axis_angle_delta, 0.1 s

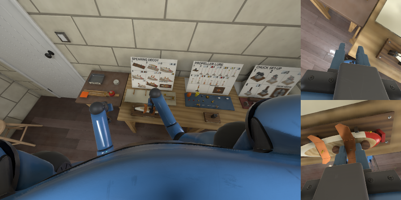R 436 -91 99, 0 0 -100, -24 -97 0, 23. L 456 254 158, 42 4 -91, 10 -99 0, 28. Camera 95 -10 863, 48 -7 -87, -15 -99 0

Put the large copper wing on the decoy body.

right position: 0.0 0.0 -0.1; rotation: 0.01 0.10 -1.00 0.1; gripper: 0.0
left position: 0.0 0.0 0.0
